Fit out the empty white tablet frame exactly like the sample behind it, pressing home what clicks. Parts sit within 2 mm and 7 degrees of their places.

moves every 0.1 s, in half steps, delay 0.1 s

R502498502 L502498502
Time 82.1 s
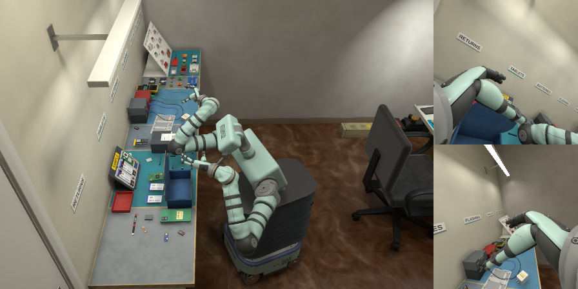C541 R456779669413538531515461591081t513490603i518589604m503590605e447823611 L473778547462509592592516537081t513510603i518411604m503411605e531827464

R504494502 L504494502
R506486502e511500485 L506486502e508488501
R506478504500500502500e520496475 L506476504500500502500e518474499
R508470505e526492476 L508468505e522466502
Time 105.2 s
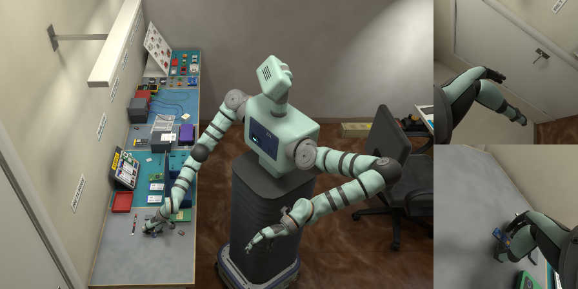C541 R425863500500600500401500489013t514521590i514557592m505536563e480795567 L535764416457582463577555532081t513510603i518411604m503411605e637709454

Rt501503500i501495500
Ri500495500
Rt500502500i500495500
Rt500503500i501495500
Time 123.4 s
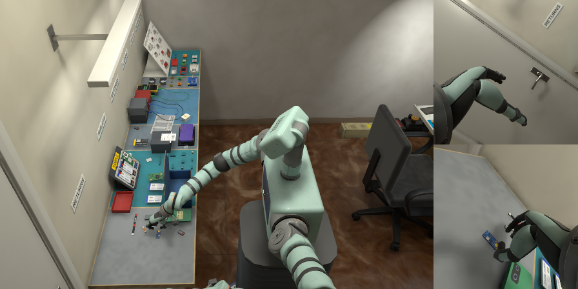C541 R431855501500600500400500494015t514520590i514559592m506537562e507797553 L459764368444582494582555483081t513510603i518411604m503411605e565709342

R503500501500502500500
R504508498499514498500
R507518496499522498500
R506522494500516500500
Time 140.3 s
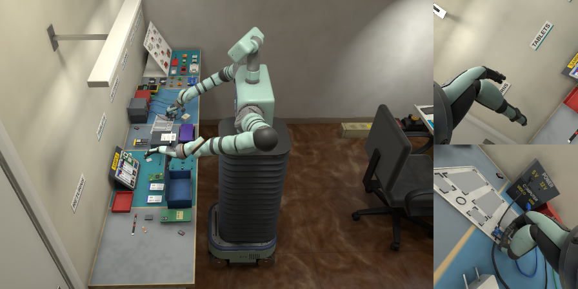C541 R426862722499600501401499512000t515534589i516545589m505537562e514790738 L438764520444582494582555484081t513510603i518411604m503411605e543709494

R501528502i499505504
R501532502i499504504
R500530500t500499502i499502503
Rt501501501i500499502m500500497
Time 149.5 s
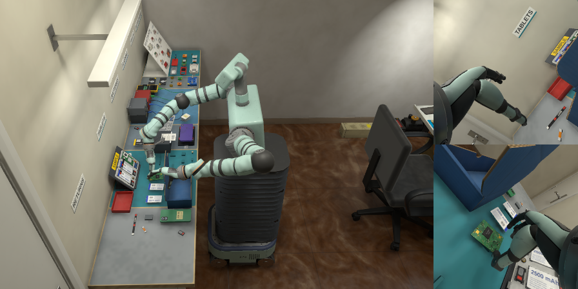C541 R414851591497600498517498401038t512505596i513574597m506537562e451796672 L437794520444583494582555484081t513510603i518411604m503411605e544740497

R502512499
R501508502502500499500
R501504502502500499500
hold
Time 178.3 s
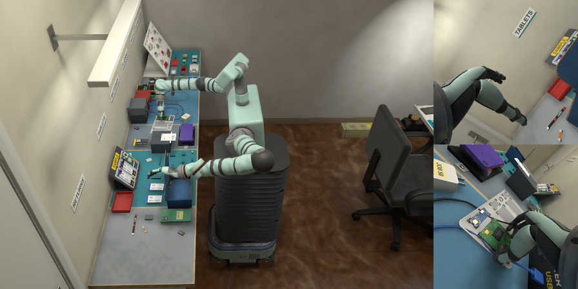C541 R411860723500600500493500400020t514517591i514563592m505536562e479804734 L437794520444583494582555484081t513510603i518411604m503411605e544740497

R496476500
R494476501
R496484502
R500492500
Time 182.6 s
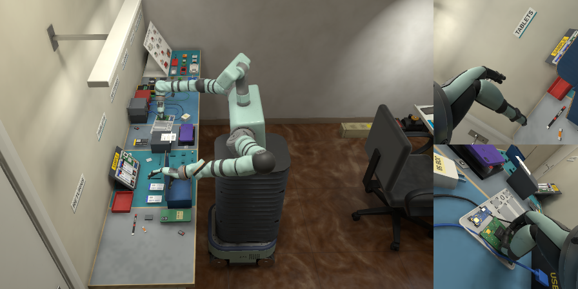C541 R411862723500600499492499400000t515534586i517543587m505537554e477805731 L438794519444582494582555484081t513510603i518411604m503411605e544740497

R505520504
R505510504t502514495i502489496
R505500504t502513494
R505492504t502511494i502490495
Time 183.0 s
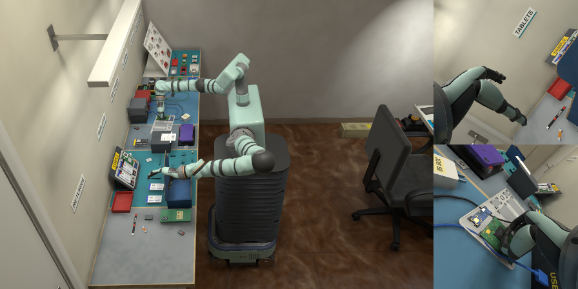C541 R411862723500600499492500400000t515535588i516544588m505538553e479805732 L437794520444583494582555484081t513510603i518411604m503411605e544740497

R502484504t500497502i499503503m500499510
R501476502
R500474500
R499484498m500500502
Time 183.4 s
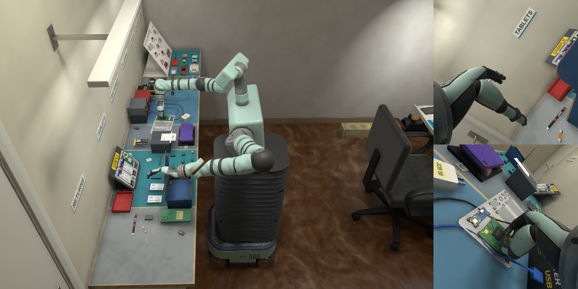C541 R411859724500600500492500400000t514533590i516545591m505536560e479804734 L437794520444583494582555484081t513510603i518411604m503411605e544740497

Rm500500501
hold
hold
R500492500
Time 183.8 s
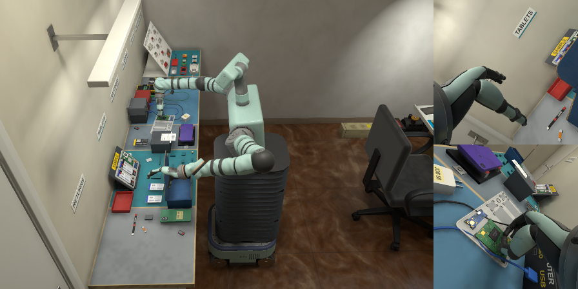C541 R410858724500600500493500400000t514532590i515547592m505536562e479803734 L437794520444583494582555484081t513510603i518411604m503411605e544740497

R498488501
R498490501
R498494501
R500496500
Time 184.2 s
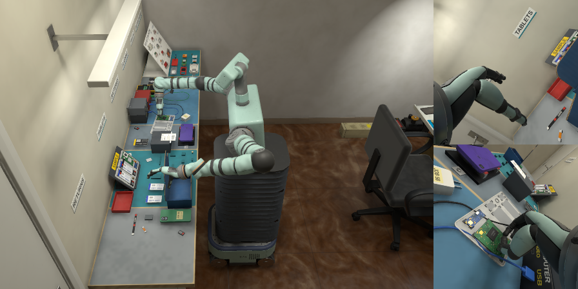C541 R410856724500600500493500400000t514532590i515547592m505536563e478802733 L437794520444583494582555484081t513510603i518411604m503411605e544740497

hold
hold
R506476494499498503500t500498501i500502500
R511454487499498507500t500493500i499507499
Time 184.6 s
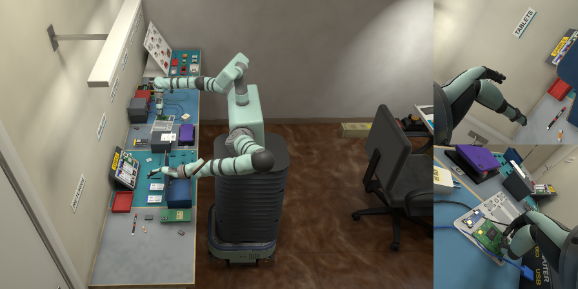C541 R409854723499600500493500400000t514532590i515547592m505536563e479801734 L437794520444583494582555484081t513510603i518411604m503411605e544740497

R525444471496498514500t500491500i499508499
R539442450493496517500t500493500i499506500
R552450431493494520500 L504496500
R559460420493494520500
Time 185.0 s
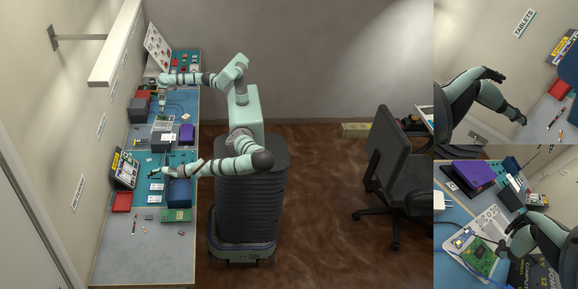C541 R417843713487599497496497400009t514524590i515555592m505536563e492799744 L437793520444583494582555484081t513510603i518411604m503411605e545740497

R560470413492494515500
R561480411493494513500
R561486411496494509500
R560490409497494506500
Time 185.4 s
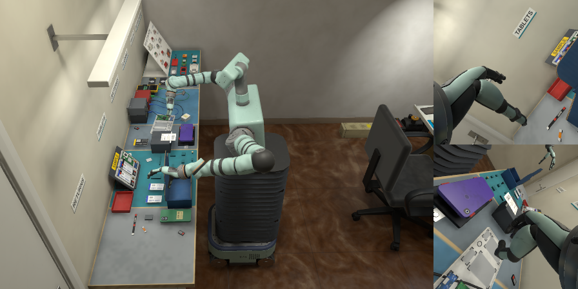C541 R428838696477597494500494400009t514523591i514555592m505536563e501799748 L437794520444583494582555484081t513510603i518411604m503411605e544740497

R558496410
R558498410497496499500
R559502407500496496500
R557506408501498493500
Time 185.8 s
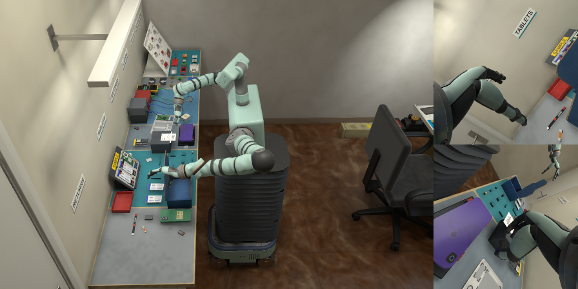C541 R442838673477597493504494400010t514523591i514555592m505536563e502801748 L437793520444583494582555484081t513510603i518411604m503411605e544740497

R556510409502498490500
R555514407502500487500
R551522409505500484500
R548528413506500481500
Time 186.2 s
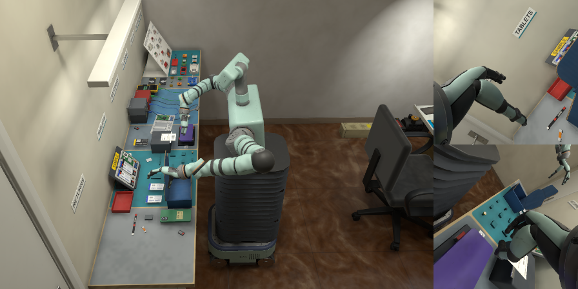C541 R454842653486599496503497400010t514523591i514555592m505536563e492807741 L437794520444583494582555484081t513510603i518411604m503411605e544740497

R542532425504500482500e456548444
R532536442505500484500
R518530465503500489500
R510520485501500493500
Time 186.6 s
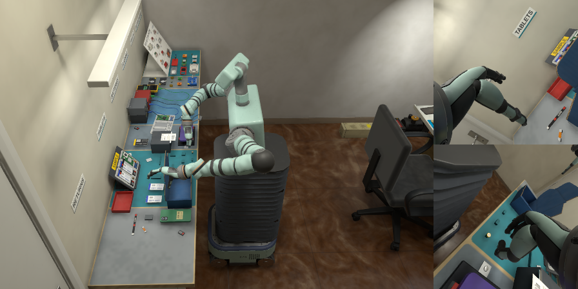C541 R461850640498600500503500400010t514523591i514555592m505536563e485816730 L437794520444583494582555484081t513510603i518411604m503411605e544740497

R504512495
R504506498
R502502499
R502500499500502500500
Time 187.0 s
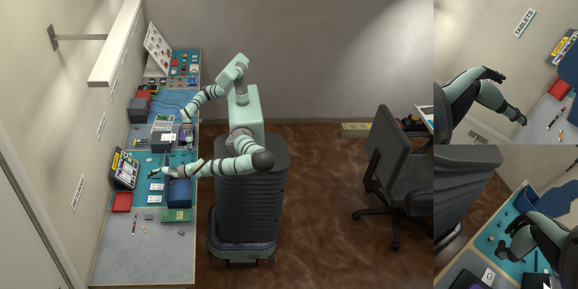C541 R462852639500600500503500400010t514523591i514555592m505536563e485817729 L437794520444583494582555484081t513510603i518411604m503411605e544740497

hold
R501498502
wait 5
R502498504
hold
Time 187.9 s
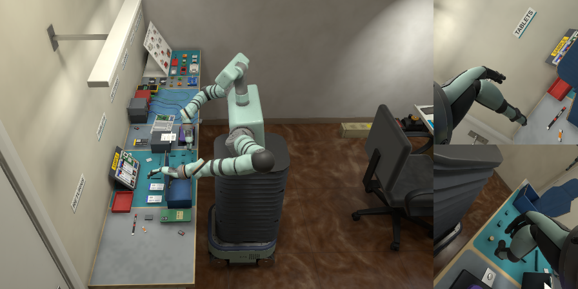C541 R461853639500600500502500400010t514523591i514555592m505536563e485817729 L437794520444583494582555484081t513510603i518411604m503411605e544740497

hold
hold
R506510499
R510520497500498500500
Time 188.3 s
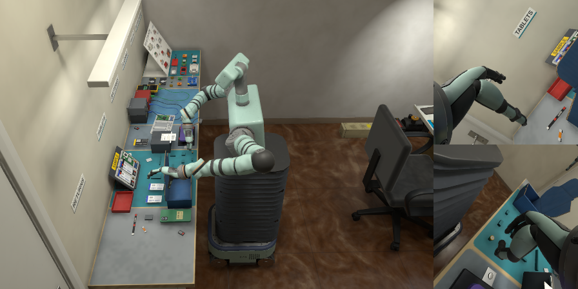C541 R462854639500600500502500400010t514523591i514555592m505536563e485818729 L437794520444583494582555484081t513510603i518411604m503411605e544740497

R510522497
R508520498
R505518502
R504514503
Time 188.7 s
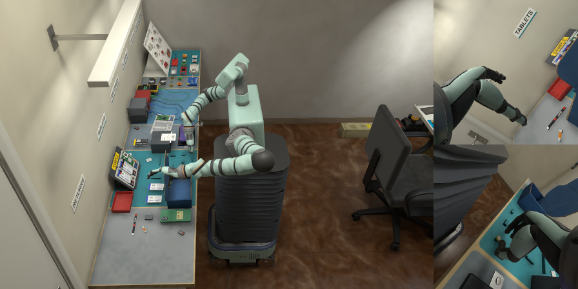C541 R463859639500600500503500400010t514523591i514555592m505536563e488821728 L437794520444583494582555484081t513510603i518411604m503411605e544740497

R503508501
R501504502
hold
hold
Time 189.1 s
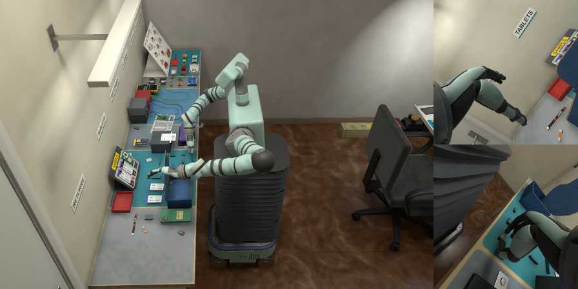C541 R463861639500600500503500400010t514523591i514555592m505536563e488822728 L437794520444583494582555484081t513510603i518411604m503411605e544740497

hold
Rt500505500i500495500
hold
Ri500495500
Ri501495500
Rt500501500i501495500
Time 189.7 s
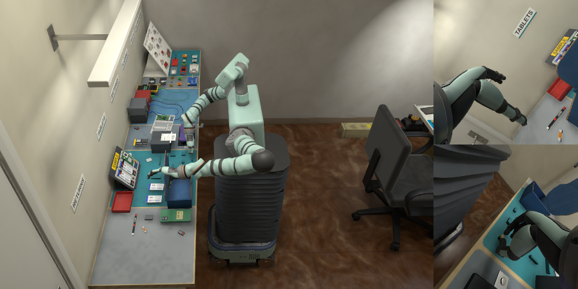C541 R463861639500600500503500400003t514528591i515550592m505536563e488822728 L437794520444583494582555484081t513510603i518411604m503411605e544740497

Rt500501500i501495500
Rt500499499i500499499
Rt500502498i500498498m500500498
Rt501503498i501497498m500500497
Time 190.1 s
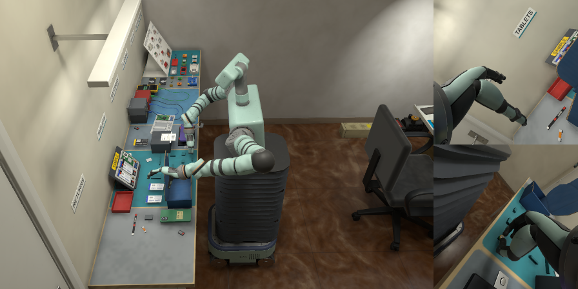C541 R463860639500600500503500400001t514528590i516547592m505536563e488822728 L437794520444583494582555484081t513510603i518411604m503411605e544740497

Rt501504498i501496498
R503494501i501495498m500500497
R503490501m500500497
R503484501
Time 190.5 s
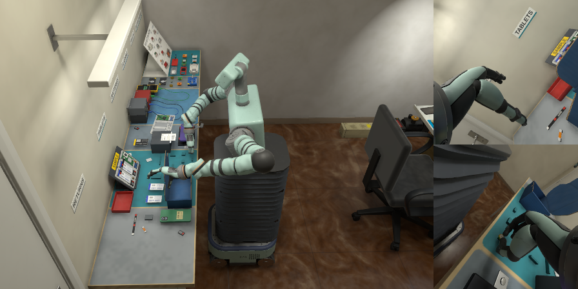C541 R463860639500600500503500400001t515528590i516546592m505536559e488821728 L437794520444583494582555484081t513510603i518411604m503411605e544740497

R501480502m500500497
R500480500t500505498
R502478499
R503478501m500500498
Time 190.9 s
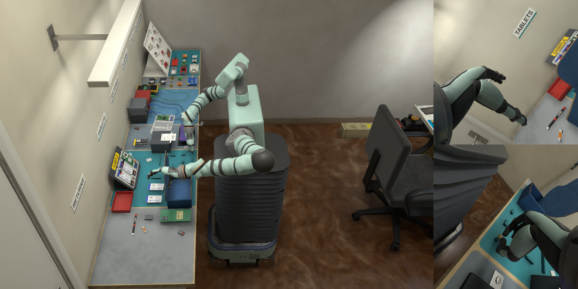C541 R463856639500600500503500400001t515528590i516546592m505536556e486819729 L437794520444583494582555484081t513510603i518411604m503411605e544740497

R503478501e496494500
R503482501e497498499
Rm500501499
R501496502
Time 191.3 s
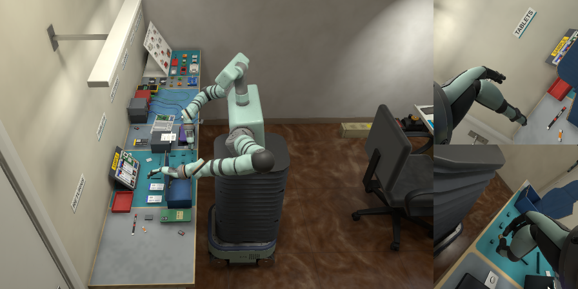C541 R463853639500600500503500400001t515528590i516546592m506536554e485818729 L437794520444583494582555484081t513510603i518411604m503411605e544740497

hold
hold
R490478524500502500500
R475460547
R464456565500504500500
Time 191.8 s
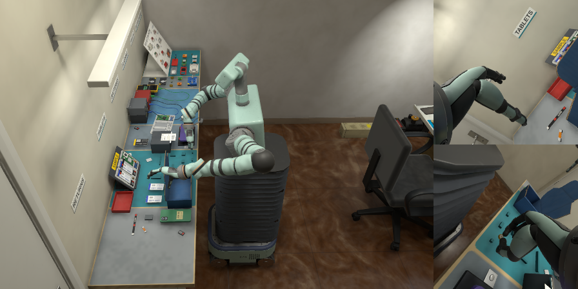C541 R462851641500600500502500400001t515528590i516546592m505537553e485816731 L437794520444583494582555484081t513510603i518411604m503411605e544740497

R457456576500506500500
R450460581499506503500
R446468581499506503500e524460532
R444476582500506500500e521470523
